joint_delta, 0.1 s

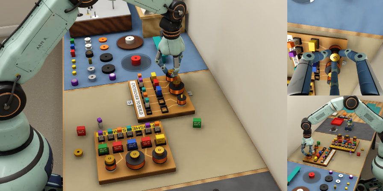R joints -20 32 82 -4 56 46, 517 192 65, 0 0 -100, 91 -41 0, 26, tips 0 -20 146, 16 10 145, -21 9 146. Torso joints 162. Base. Camera 224 -832 809, 14 77 -63, 98 -21 -5

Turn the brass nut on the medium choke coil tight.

R500497499501503500501t500501500i500500500m497500500 B500500500
